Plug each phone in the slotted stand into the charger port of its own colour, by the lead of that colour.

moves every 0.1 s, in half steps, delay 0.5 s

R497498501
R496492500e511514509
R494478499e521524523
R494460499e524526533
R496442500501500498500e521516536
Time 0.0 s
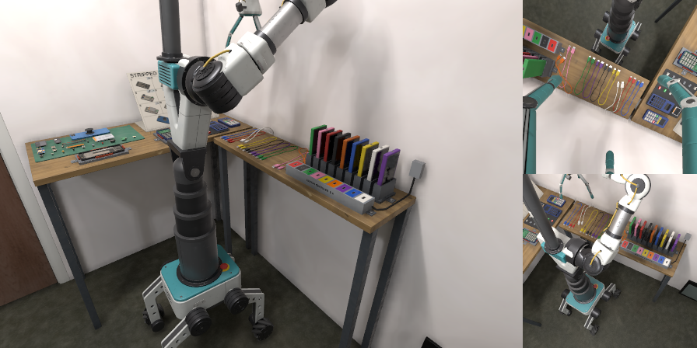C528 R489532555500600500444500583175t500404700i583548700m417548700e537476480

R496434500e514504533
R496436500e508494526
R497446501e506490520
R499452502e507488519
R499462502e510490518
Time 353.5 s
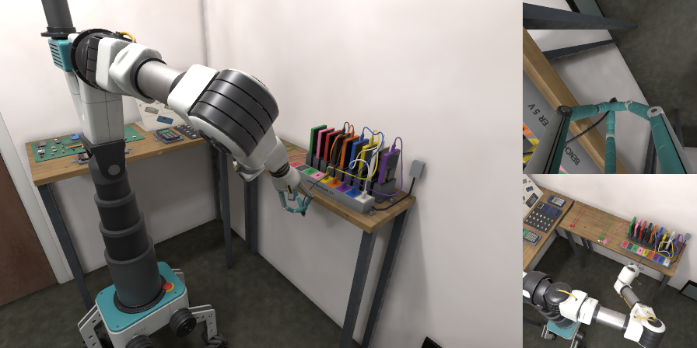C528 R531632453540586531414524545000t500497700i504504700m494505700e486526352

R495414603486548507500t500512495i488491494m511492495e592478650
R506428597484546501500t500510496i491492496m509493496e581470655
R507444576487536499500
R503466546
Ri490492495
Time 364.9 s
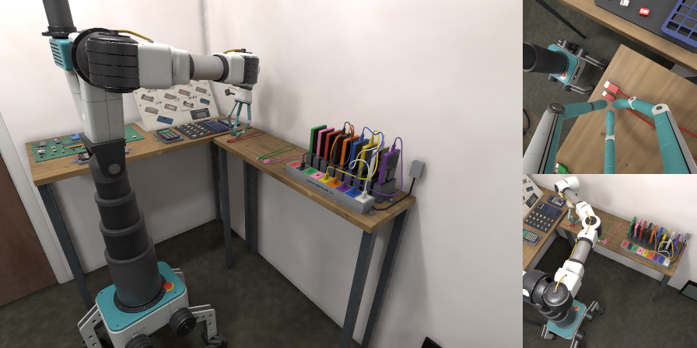C528 R469617570476595480574531560009t500489699i510506699m491505699e482534492

R495504498
R486502492
R479500484500502500500
R471500478i501500500
R468500474500502500500
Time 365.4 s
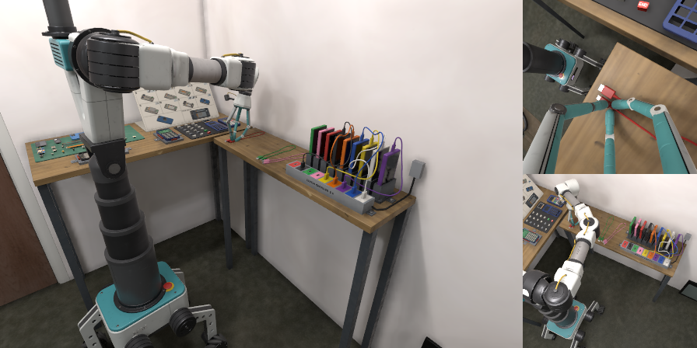C528 R468621570476595480574531560008t500489700i509505700m491505700e480536493

R468500474e522500477
R470500475e520498480
R477500483
Ri501499500m499500500
hold
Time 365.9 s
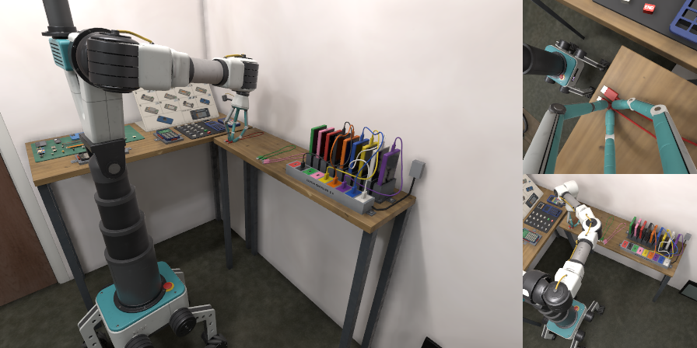C528 R465621568476595481574531559008t500490699i509506700m491505700e484537490

R495500498
hold
Rt500499500
hold
hold
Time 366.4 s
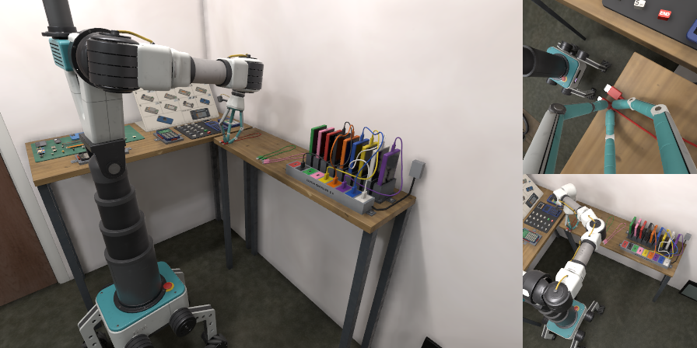C528 R461621565476595481574531559009t500490699i510505699m491506699e486536487

R495500498
R492500494
R488500492i499500500
R486500492
R486500492505500494500
R486500492511500485500
R487500490517500477500
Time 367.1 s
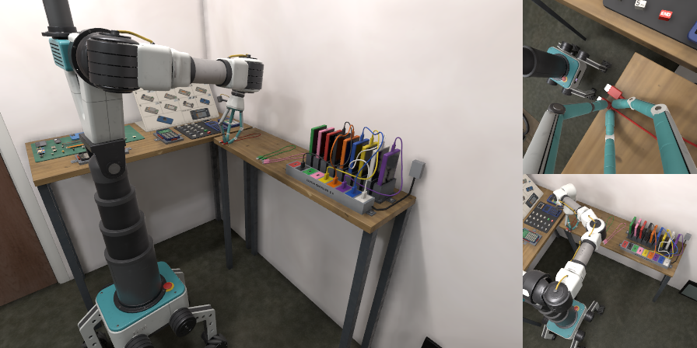C528 R461621564476595481574531559009t500489699i510505699m491505699e487536487

R487500490521500474500t500501500
R486500492521500472500
R488500492521500472500
R488500492521500472500
R488498492521500472500i501500500e515488482
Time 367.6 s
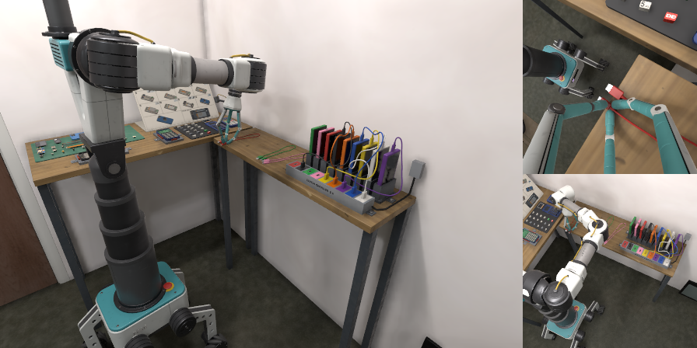C528 R459621563482597486576523561009t500489699i509505699m491505699e490536484

R492498494519500478500e513484486
Re509488491
hold
R497498501
Rt500502500i499500500
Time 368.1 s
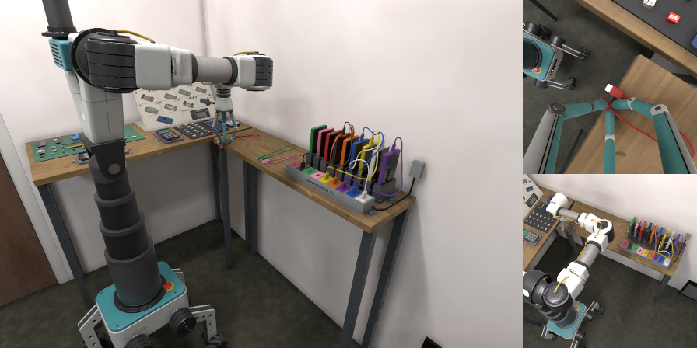C528 R458622562502600501578498562009t500489700i509505699m490506700e494533479

hold
hold
Rt500501500i497498500m504498500
Ri496497500
Ri496497500m505497500
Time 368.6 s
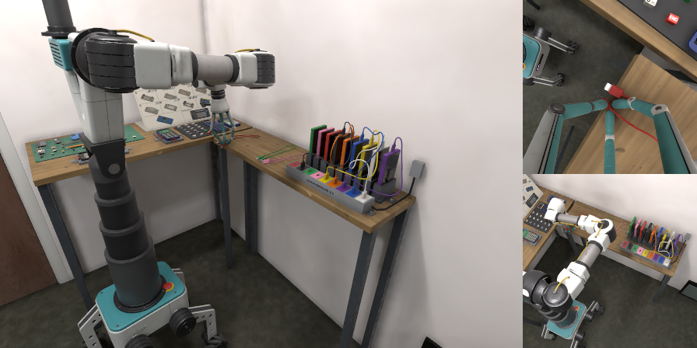C528 R458621562507600506578490562010t500489700i510505699m490505700e495532478

Rt500508497i492496496m508495496
Rt500511497i491495496m509494496
Rt500510497i492495496m508495496
hold
hold
hold
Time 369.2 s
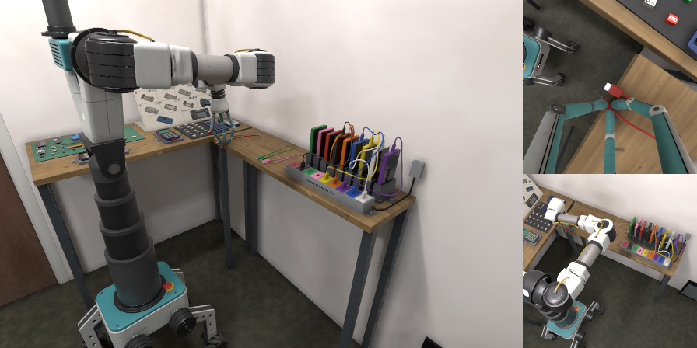C528 R458621562507600506578490562006t500488700i507504700m493504700e495532478

hold
R496498498
R488490492
R480478486
R473460481t500508497i492495496m509495496
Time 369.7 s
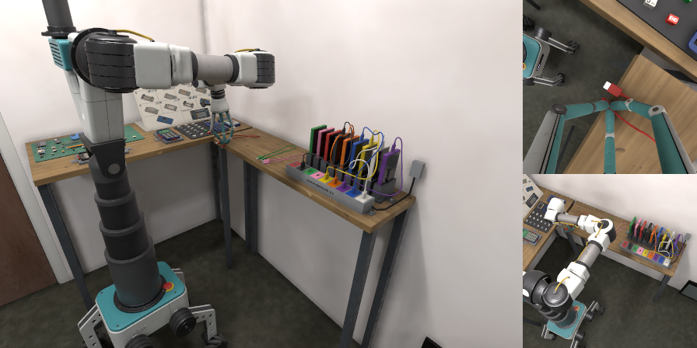C528 R458621562507600506578491562002t500491699i505503699m494503699e495532478

R470446480t500509497i490494496m510494496
R469434477t500510497i489493495m511493495
R472434480t500510496i487492494m513492494
R480452486t500511496i486491494m514491493
Rt500512496i485490493m515490493
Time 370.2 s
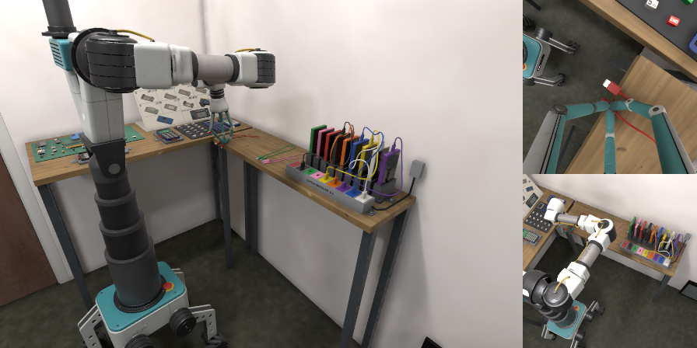C528 R457620561507600506578490562001t500493699i505504699m495504699e496530478

Rt500512495i483489492m517489492
hold
hold
hold
hold
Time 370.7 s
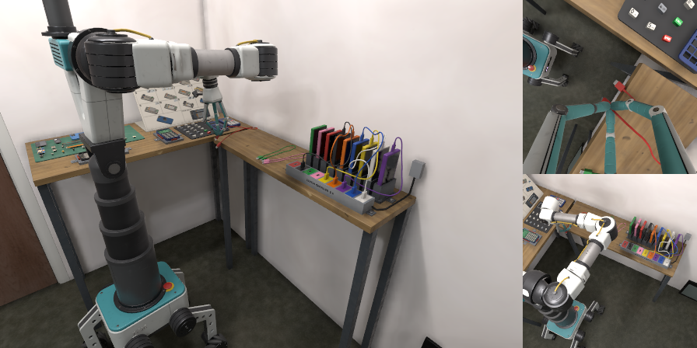C528 R452608557508600506578490562000t500494698i505504699m495504699e497525477

hold
hold
Rt500513496i482488491m518488491
Rt500513495i481488490m519488490
hold
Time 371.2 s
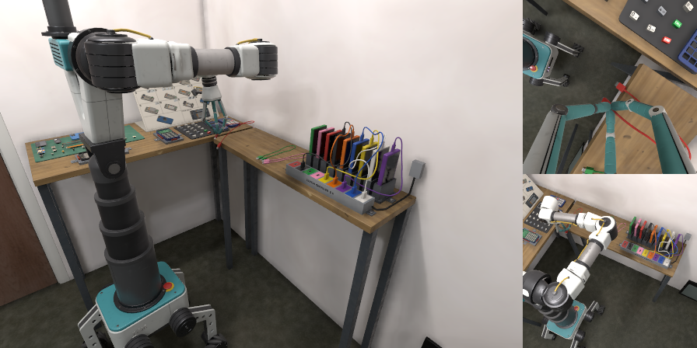C528 R451608557507600506578490562000t500495698i505505699m495504699e497525477

hold
Rt500513495i480487490
Rt500514495m520487490
R496494498500502500500i479486489m521486489
R490474482497506503500t500515494
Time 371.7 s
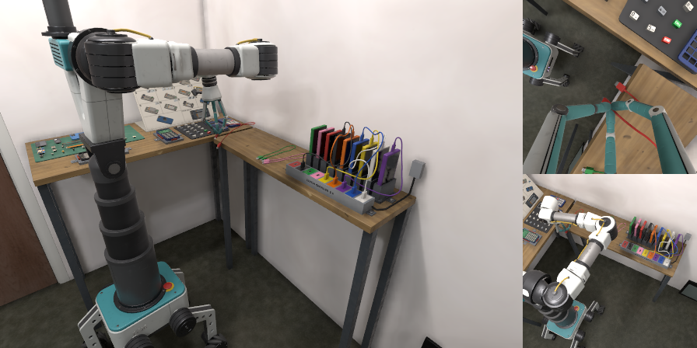C528 R451608557507600506578490562000t500496697i505505699m495505699e497525477

R483450459494512508500m522486488
R482424433489522515500i478485488e531464457
R490408410487528518500t500516494i477485488m523485488e539456439
R521412391489536515500t500517493i476484487m524485487e553458408
R555426380491538509500e558462383
R582446373494542504500
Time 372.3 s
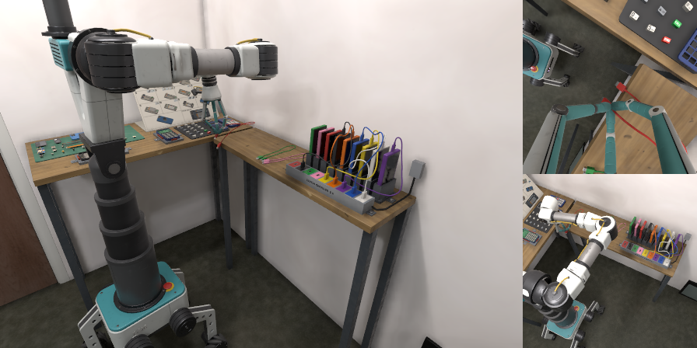C528 R451606555507600505579492560000t500496697i505505699m495505699e498524476

R599456374495542502500
R604464374496542500500
R605466376496540500500
R607464377496540500500
R607464377494540499500e509484339
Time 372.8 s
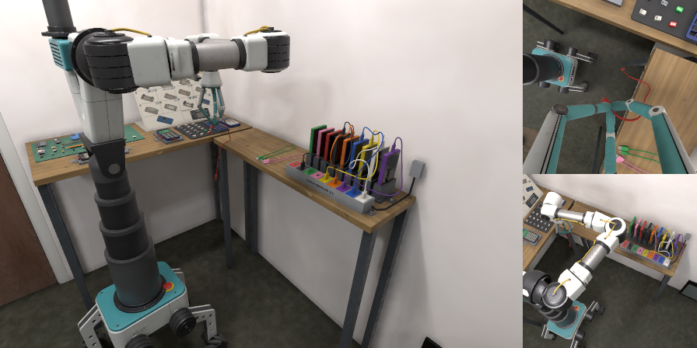C528 R454590535497600499591503541000t500496697i505505699m495505699e508515456

R607464377494540499500
R605466376494540499500
R605466376496540498500
R607464377496542498500
R610464379496542498500
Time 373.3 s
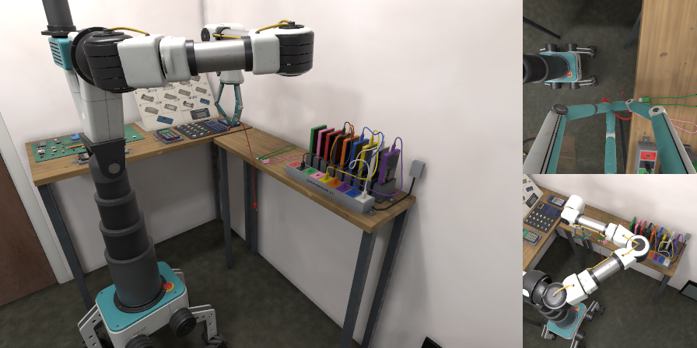C528 R476582508496600498599505513000t500496697i505505699m495505699e515513422

R612464389495542498500
R612468417492544490500
R608474455487548476500e493492486
R603480501480550462500e514484542
R598484536475550453500e527480585
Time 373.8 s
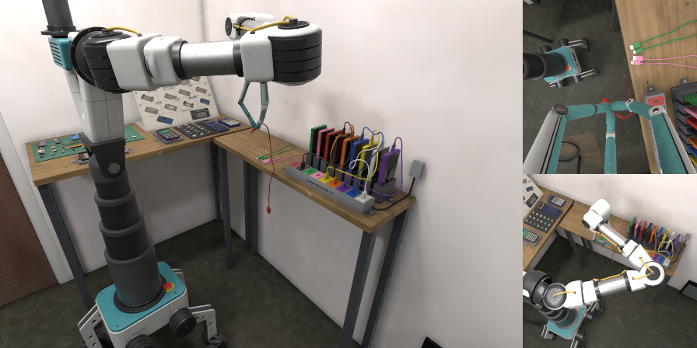C528 R499576482495600497598505483000t500496697i505505699m495505699e510512391

R593488560473548448500e530464617
R591492575473546448500e523440633
R586496577473538453500e513432640
R583498573475530458500e501430637
R580500570476522465500e493442635
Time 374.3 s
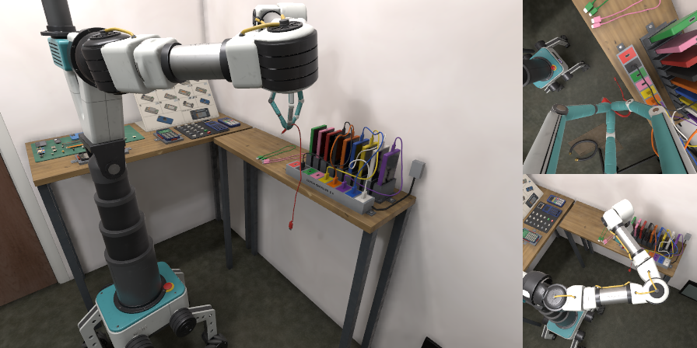C528 R523570470506599489587490452000t500496697i505505699m495505699e510510390

R578502566477518468500e490466634
R576504565478514472500e488494633
R572508564478512475500e485514629
R557518553483508479500
R536528536489504486500
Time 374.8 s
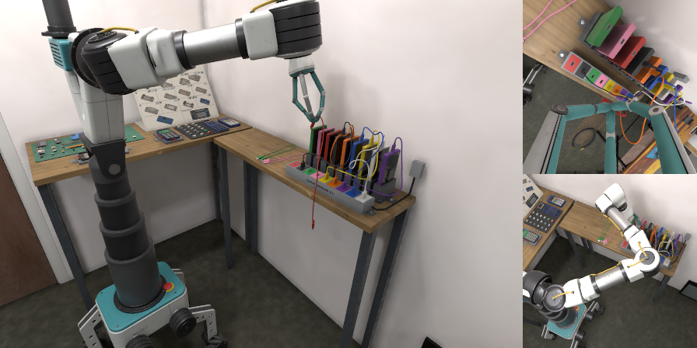C528 R544569483530589465561454435000t500496697i505505699m495505699e512497420

R517524516495502491500
R506514505
hold
hold
hold
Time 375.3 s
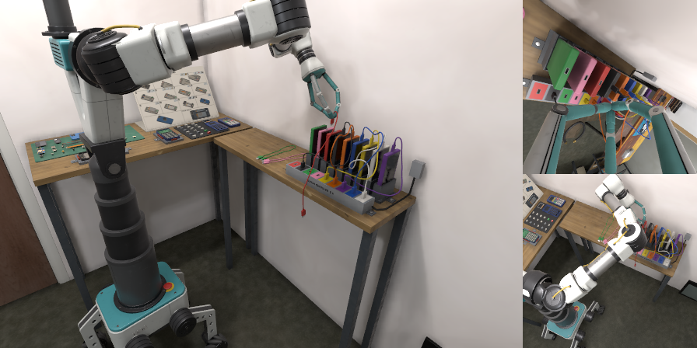C528 R560571494540576449545435439000t500496697i505505699m495505699e510498444

R496498500
hold
hold
hold
hold
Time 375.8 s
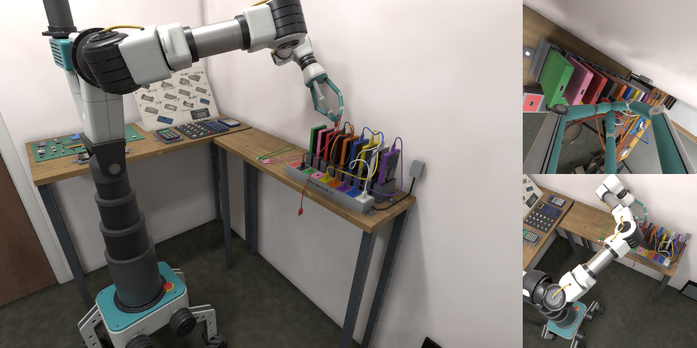C528 R562574496541574448543433439000t500496697i505505699m495505699e510500446

hold
hold
R494504504498498499500
R493512506496496500500
R493518506
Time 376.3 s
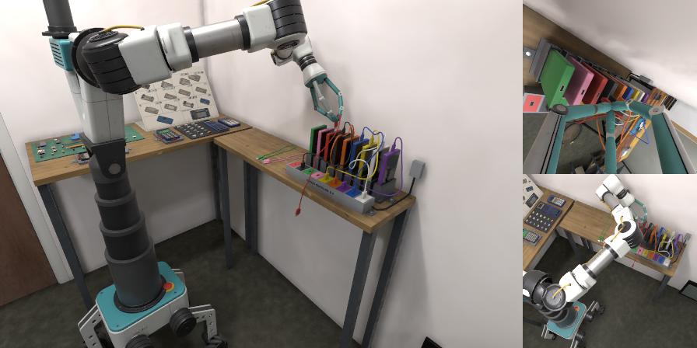C528 R562574496541575448543433439000t500496697i505505699m495505699e510500446

R495516502496496500500
R496510498498498499500
R495504496
R497502497
R496504498
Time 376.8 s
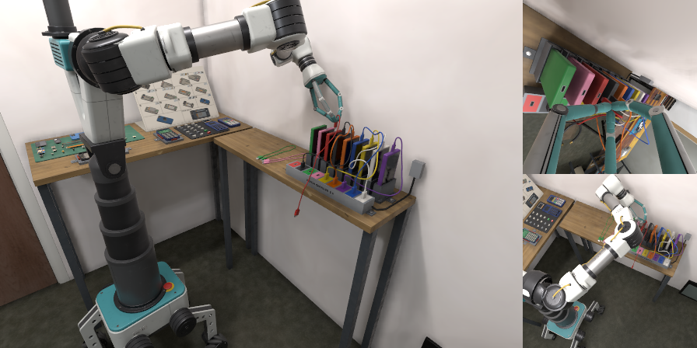C528 R562575496542574447544433440000t500496697i505505699m495505699e509501447

hold
hold
hold
hold
hold
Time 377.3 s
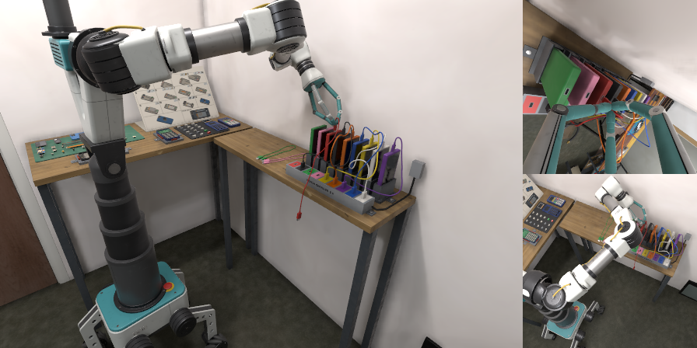C528 R562577496543573447544432442000t500497697i505505699m495505699e510502447

hold
hold
R497506501
R497510503
R497514503
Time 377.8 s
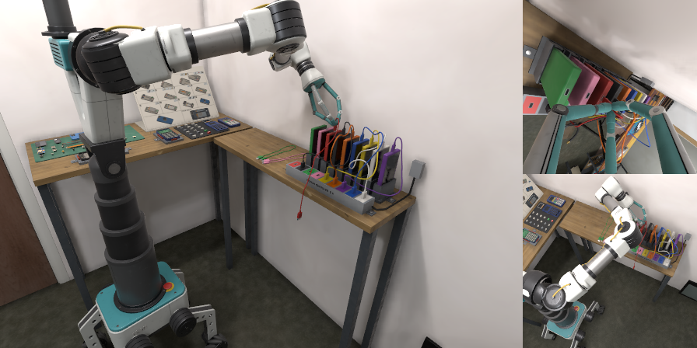C528 R562577496543573447544432442000t500497697i505505699m495505699e510502447

R495516502
R495518502
R495518502
R495516502
hold
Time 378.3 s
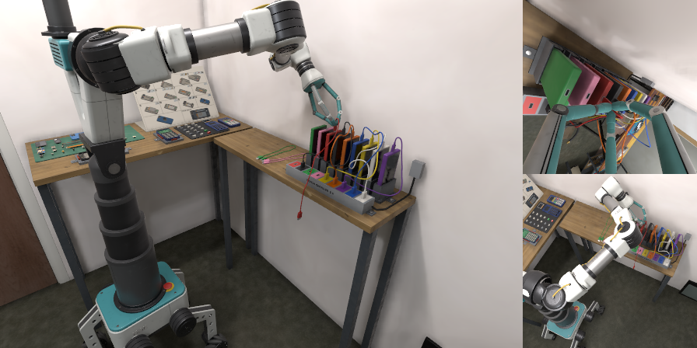C528 R562578496543573447544432442000t500498697i505506699m495506699e510503447

hold
hold
R499506497
R500498496
R501492494
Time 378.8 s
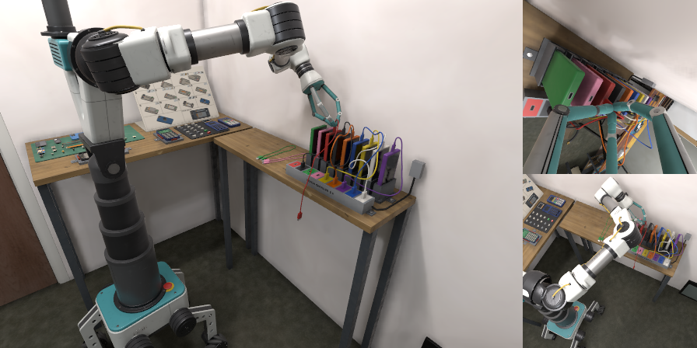C528 R561579497543573447544431442000t500501695i505508699m495508699e510504448

R501488494
hold
R496490498
hold
hold
hold
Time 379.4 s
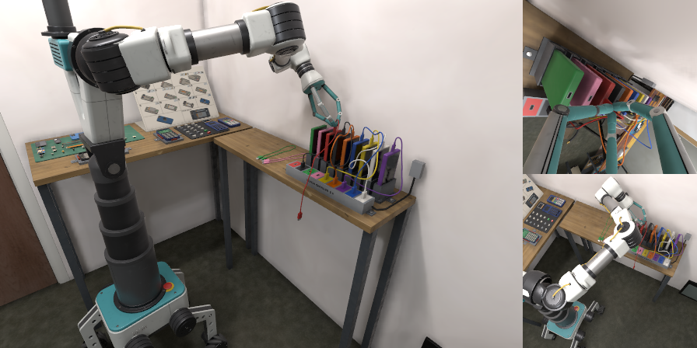C528 R562579496543573447544432442000t500499696i505506699m495506699e510503447

hold
hold
hold
hold
hold
hold
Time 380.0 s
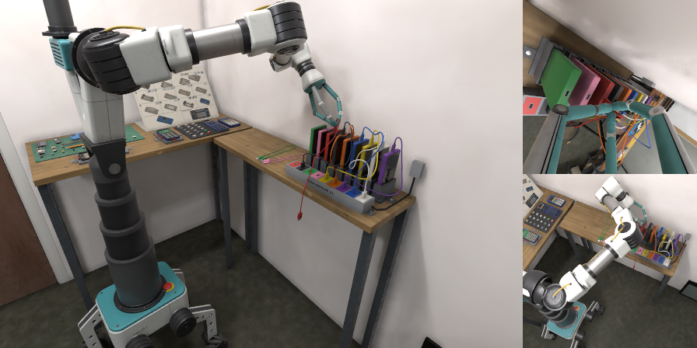C528 R562578496542573447544432442000t500499696i505506699m495506699e510503447

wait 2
Rt500512495i477484487m523484487
Rt500503499i487490493m512490493
Rt500491502i502498498m498498498
Rt500486503i509503500m491503500
Rt500486504i510505501m490505501
Ri508506501m492505501
Rt500498500i502502500m498502500
hold
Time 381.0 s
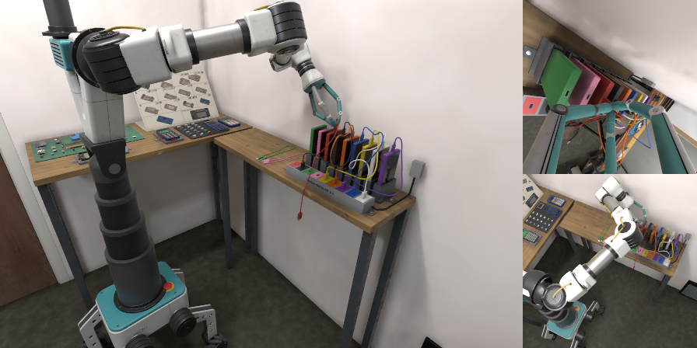C528 R562578496543573447544432442000t500496696i506504699m494503699e510503447

Ri499499500m501500500
Rt500501500
hold
hold
hold
R482470511t500495500i504502500m496502500e494484508
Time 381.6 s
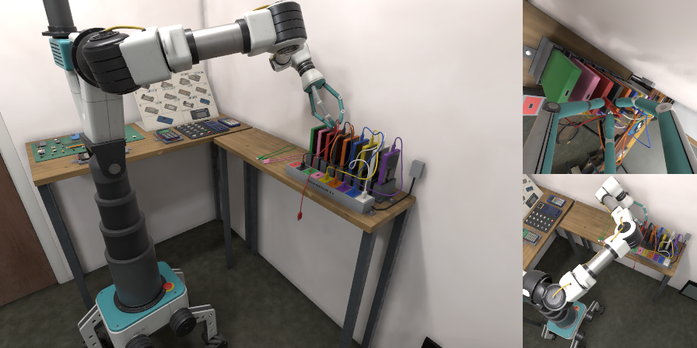C528 R562578496543573447544432442021t500484699i515508699m485508699e510503447

R465444519502498501500e492470507
R450428514507488510500i503502500e495452472
R443430496514474522500e502440433
R443442470523460537500e508440381
R446452454529450546500e510456348
R448464446531444552500e508484332
R449470444531442552500e503506334
R451478445530440551500
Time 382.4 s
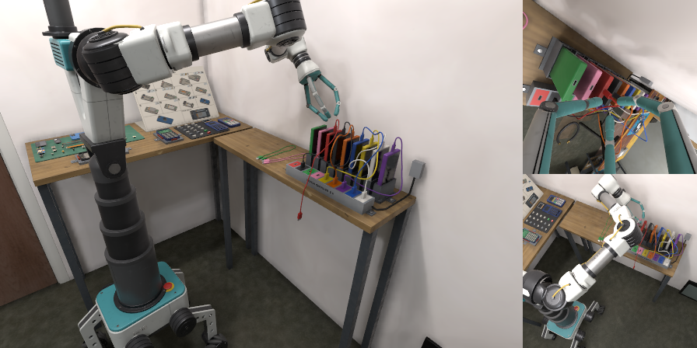C528 R555569498542577452551436443030t500479699i518510699m482510699e509496443

R448488446525436547500
R443504441516430538500
R434520437507424527500
R431534434501420518500
R430542433498416514500
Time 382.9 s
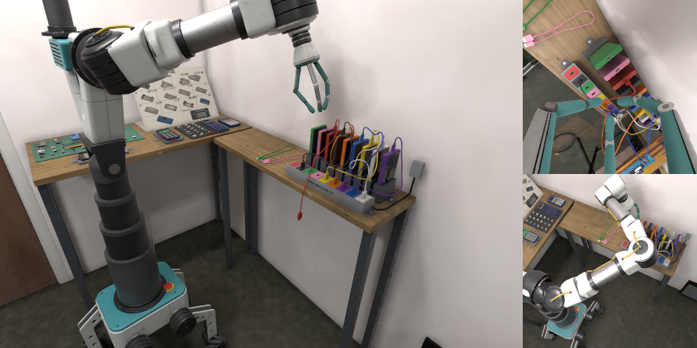C528 R544563490525596484587471460030t500479699i518511699m482511699e510491411

R431550434498416514500
R435556435499416513500
R442570439499418508500
R450586442500420500500
R460618449505426485500
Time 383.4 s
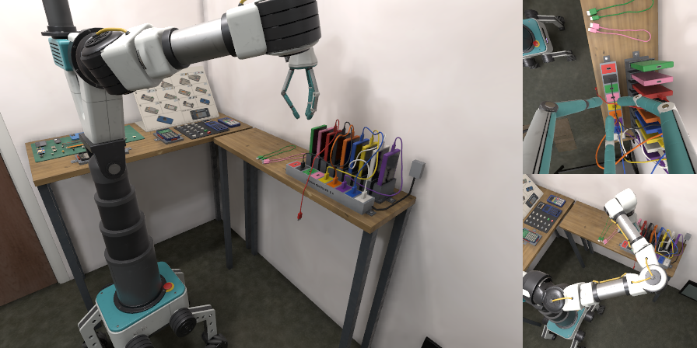C528 R530568478509600499599491511030t500479699i518511699m482511699e507500388

R470644455511434470500
R478662461517440462500
R483662466518442460500
R486644474517450464500
R488616479513458471500
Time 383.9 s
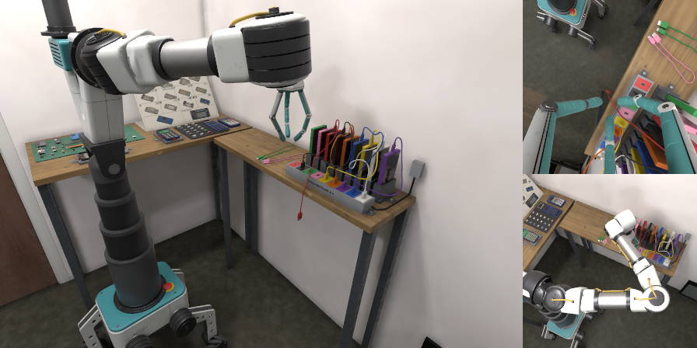C528 R519584465506600503576494564030t500479699i518511699m482511699e502511373

R491574487509474480500
hold
hold
hold
hold
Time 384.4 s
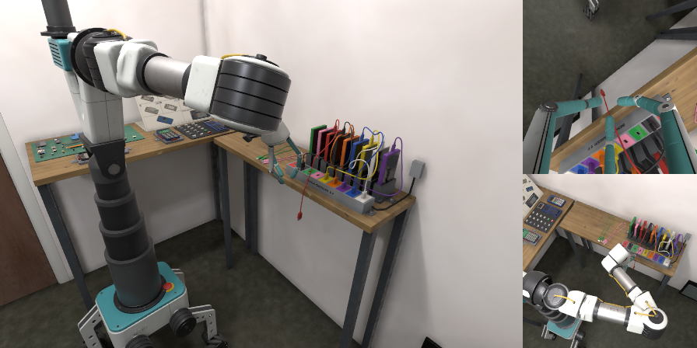C528 R518616459526594519542471586030t500479699i518511699m482511699e492524358

hold
R503506499493476490500
R509516500484454482500
R512524499478436475500
R513526500476432471500
R514528498476430471500
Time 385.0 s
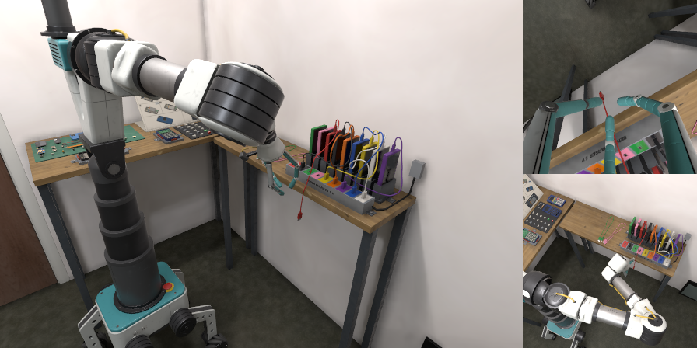C528 R518620459530593523536467587030t500479699i518511699m482511699e490525356

R514526498476430471500
R514528498476430471500
R515528496476430471500
R514526498476430471500
R515526496476430471500
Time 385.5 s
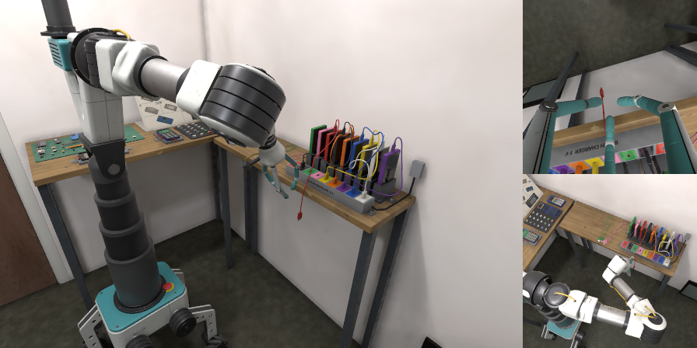C528 R521624459534591523499476597030t500479699i518511699m482511699e491526357

R514526498476430471500
R515528496476430471500
R515528496476430471500
R515524496478432472500
R509516495484452482500
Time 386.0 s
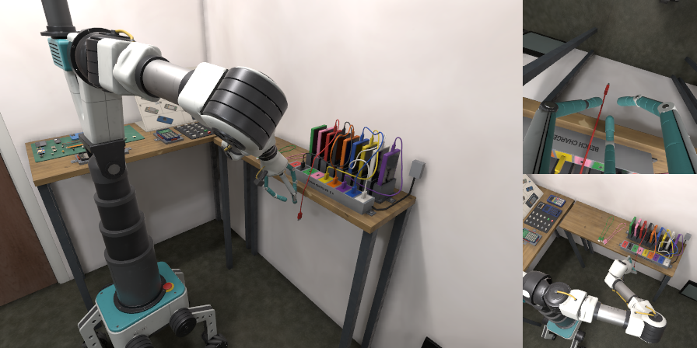C528 R525630458540588526448498586030t500479699i518511699m482511699e491527357

R503508497492474490500
hold
hold
hold
R504510506
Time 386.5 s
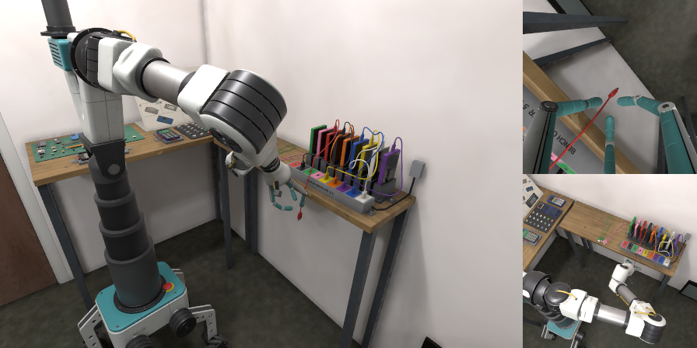C528 R528636458543585532416524549030t500479699i518511699m482511699e491528357

R510524511
R515532516
R515530516
R512526512
R510522511
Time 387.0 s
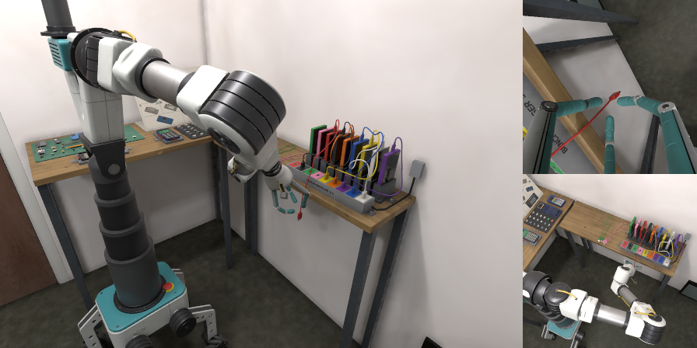C528 R529637458543584533414527542030t500479699i518511699m482511699e491528357

hold
R503506503
hold
hold
hold
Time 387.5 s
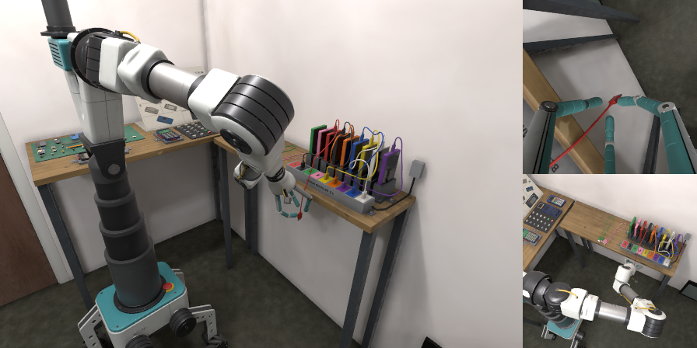C528 R532644460543584533414527542030t500479699i518511699m482511699e495531362

Rt500502500i498499500m502499500
Rt500504500i496498500m504498500
Rt500504500i496498500
Rt500504500i496498500m504498500
Rt500504500i496497500m504498500
Rt500504500i496497500m504498500
Rt500504500i496497500m504498500
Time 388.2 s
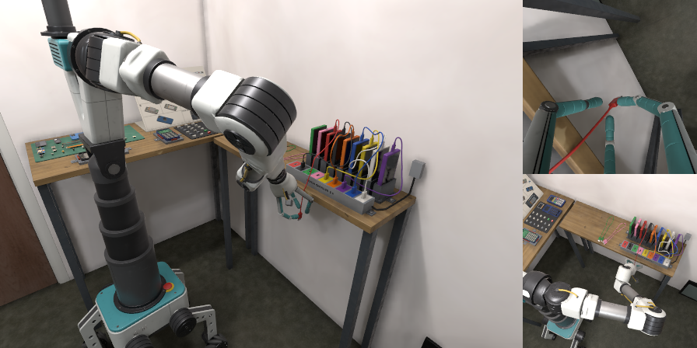C528 R533645461543584533414527542026t500481699i517510699m483510699e495531363

Rt500504500i496498500m504498500
Rt500504500i496498500m504498500
Rt500504500i496498500m504498500
Rt500504500i496498500m504498500
Rt500504500i496498500m503498500
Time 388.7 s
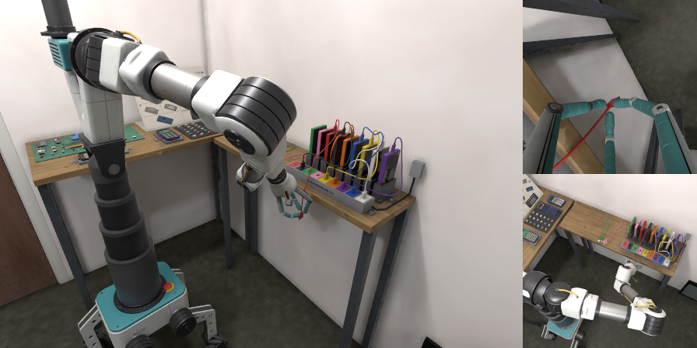C528 R533645461543584533414527542012t500487699i510506699m489506699e495531363

Rt500504500i495497500m504497500
Rt500505500m504497500
Rt500506500i494496499m505497500
Rt500507499m506496499
Rt500506497i491495496m508495496
